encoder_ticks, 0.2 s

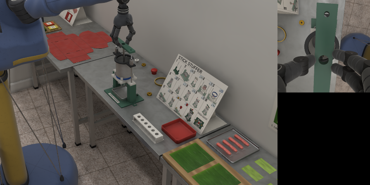R joints 117 45 -116 132 -73 10 -12, 573 -214 365, -1 1 -100, -99 -11 1, 30, tips 0 -27 176, 15 26 177, -15 26 177. Torso joints 812. Base. Camera -200 -2009 1330, 36 75 -56, 90 -43 1
3379,2557,724,3546,1223,2162,1906,30,0,-27,176,15,26,177,-15,26,177,812,0,0,2048

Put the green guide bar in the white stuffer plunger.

3366,2549,720,3550,1225,2131,1910,15,0,-9,170,15,12,173,-15,11,173,812,0,0,2048
